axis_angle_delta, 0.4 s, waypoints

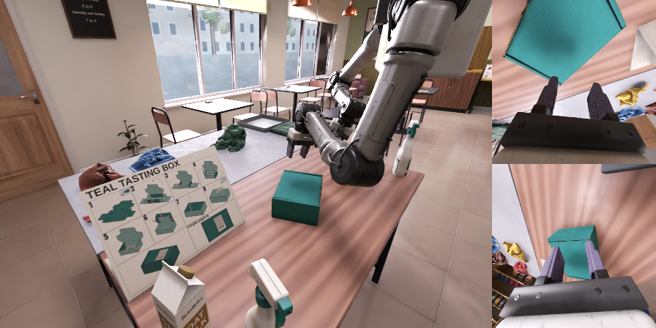R 198 -156 236, 36 -3 -93, -93 4 -37, 38. L 321 18 236, 18 1 -98, 79 60 15, 51. Base. Camera 165 884 613, 36 -82 -44, -92 -39 -3

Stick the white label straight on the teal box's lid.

right position: -8.9 -6.9 -1.9; rotation: -0.04 -0.95 -0.31 7.4; gripper: 4.9
left position: 5.6 -0.1 -3.7; rotation: 0.03 0.52 -0.85 22.6; gripper: 3.9
base: 0.0 0.0 0.0
